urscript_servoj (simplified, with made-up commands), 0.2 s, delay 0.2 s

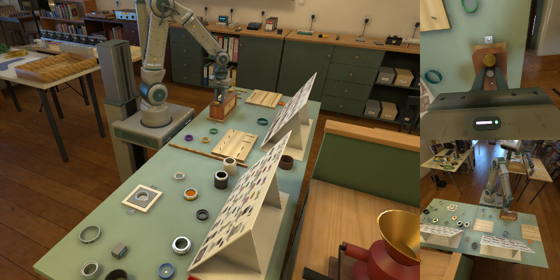R joints -61 5 -22 132 3 43 127, 317 220 110, 0 1 -100, -100 0 0, 23. Torso joints 489. Base. Camera 796 -965 680, -34 77 -54, 91 42 2
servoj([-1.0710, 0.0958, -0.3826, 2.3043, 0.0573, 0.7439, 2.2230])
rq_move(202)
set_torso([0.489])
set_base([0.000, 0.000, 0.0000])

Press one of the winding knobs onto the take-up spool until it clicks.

servoj([-1.1538, 0.1225, -0.4738, 2.3166, 0.0894, 0.7140, 2.1913])
rq_move(255)
set_torso([0.488])
set_base([0.000, 0.000, -0.0005])
